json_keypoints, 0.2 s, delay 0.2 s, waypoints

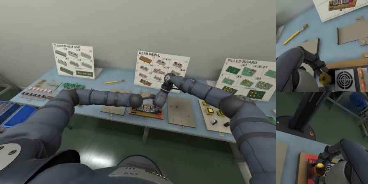R 485 -69 860, 0 -1 -100, -92 40 -1, 19, tips 15 30 124, 24 63 125, 6 65 125, -10 40 63, -21 39 57. L 485 110 861, 0 0 -100, -89 -46 0, 23, tips 15 -24 124, 23 -63 125, 6 -63 125, -10 -41 66, -22 -39 59. Base. Camera 127 15 1427, 64 13 -76, 19 -98 0
{"right": {"points": [485.1, -68.2, 979.7, 503.2, -76.9, 859.8, 467.4, -61.5, 859.6], "thumb": [14.7, 29.6, 123.9], "index": [23.9, 62.7, 125.2], "middle": [6.1, 64.5, 124.8], "ring": [-9.9, 40.1, 62.8], "little": [-20.8, 39.0, 56.6]}, "left": {"points": [484.7, 110.7, 981.1, 465.2, 100.5, 861.2, 503.8, 120.3, 861.1], "thumb": [14.8, -24.3, 124.0], "index": [23.4, -62.8, 125.0], "middle": [6.4, -62.7, 125.5], "ring": [-9.9, -40.7, 65.8], "little": [-21.6, -39.5, 59.5]}, "base": [0.0, 0.0, 0.000]}

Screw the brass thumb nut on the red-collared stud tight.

{"right": {"points": [485.5, -68.5, 979.5, 489.3, -80.8, 859.6, 481.8, -57.3, 859.5], "thumb": [16.8, 43.7, 119.9], "index": [22.9, 55.7, 123.3], "middle": [6.2, 57.5, 122.8], "ring": [-9.9, 40.1, 58.8], "little": [-20.6, 39.0, 52.8]}, "left": {"points": [485.1, 109.8, 981.4, 472.8, 113.5, 861.5, 496.5, 107.2, 861.4], "thumb": [16.5, -41.3, 119.9], "index": [22.4, -57.2, 122.8], "middle": [6.3, -55.6, 121.8], "ring": [-9.9, -40.7, 62.8], "little": [-20.4, -39.5, 56.1]}, "base": [-0.2, -0.1, 0.000]}
